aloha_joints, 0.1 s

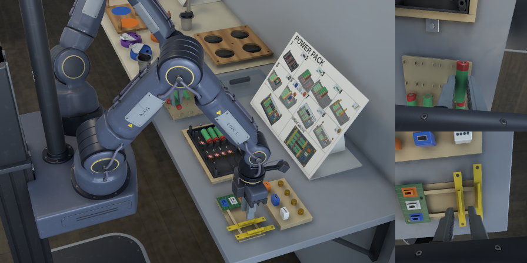R joints 5 30 -22 109 -13 35 -12, 405 -358 67, 0 0 -100, -2 -100 0, 22. L joints 8 34 14 119 -50 37 -45, 400 186 67, 5 0 -100, -100 1 -5, 17. Torso joints 526. Base. Camera -120 -1261 1169, 30 72 -63, 93 -37 2
[0.141, 0.586, 0.242, 2.084, -0.875, 0.653, -0.778, 0.16, 0.095, 0.525, -0.380, 1.904, -0.229, 0.610, -0.217, 0.20, 0.526, 0.000, 0.000, 0.000]

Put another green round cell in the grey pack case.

[-0.085, 0.619, 0.194, 2.120, -1.058, 0.575, -0.423, 0.00, 0.097, 0.528, -0.379, 1.903, -0.229, 0.608, -0.218, 0.20, 0.527, 0.000, 0.000, 0.000]
